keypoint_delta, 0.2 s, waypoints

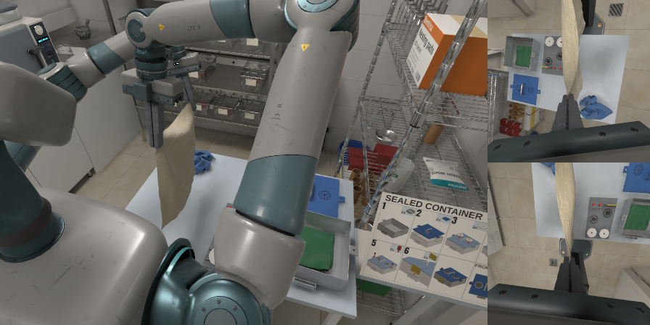R -211 430 542, -10 98 -15, 94 4 -35, 2. L -168 498 822, 20 97 -15, -98 20 -1, 2. Base. Camera 912, 1 68 74, 100 -2 0

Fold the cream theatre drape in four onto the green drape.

R495500477506503515515503513 L522475481476504516485506511 B500500500
